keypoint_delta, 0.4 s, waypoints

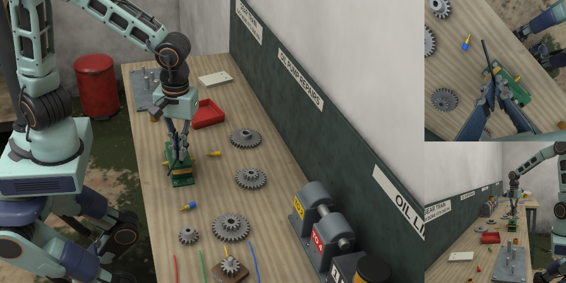R -87 716 920, 0 100 0, -96 0 27, 4. Base. Camera 814, 0 60 80, 100 0 0

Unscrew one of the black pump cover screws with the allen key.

R506500500493500518507500482 B501501500
